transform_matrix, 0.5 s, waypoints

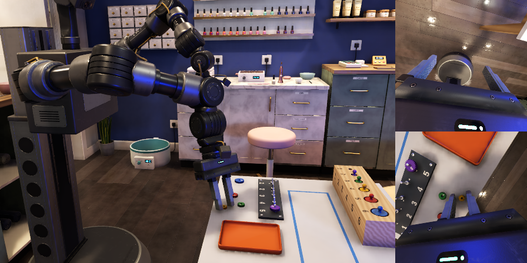R 643 -382 765, 24 -25 -94, -75 -66 -1, 25. L 526 29 881, 0 0 -100, 0 -100 0, 110. Camera 713 -1145 1182, -17 94 -28, 99 17 -2
right matrix: 0.619 -0.749 0.236 0.643 -0.705 -0.662 -0.255 -0.382 0.347 -0.009 -0.938 0.765; gripper: 0.025
left matrix: 1.000 0.000 0.000 0.526 0.000 -1.000 0.000 0.029 0.000 0.000 -1.000 0.881; gripper: 0.110

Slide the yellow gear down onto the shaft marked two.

right matrix: 0.619 -0.749 0.237 0.642 -0.705 -0.662 -0.255 -0.381 0.348 -0.009 -0.938 0.766; gripper: 0.000
left matrix: 1.000 0.001 0.000 0.526 0.001 -1.000 0.001 0.029 0.000 -0.001 -1.000 0.881
